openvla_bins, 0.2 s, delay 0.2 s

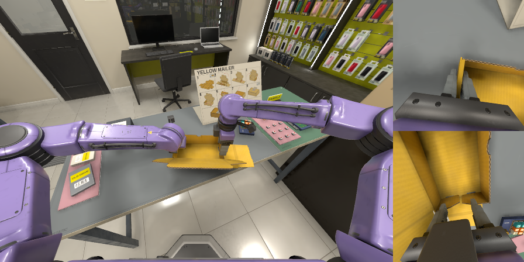R 111 67 570, 0 70 71, 3 -71 70, 57. L -96 64 626, -6 21 98, 100 6 4, 14. Base. Head 0 46. Camera 533, 0 -70 -72

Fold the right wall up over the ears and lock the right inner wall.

128 128 128 128 128 128 155 129 132 132 127 128 129 65 128 128 128 128 128
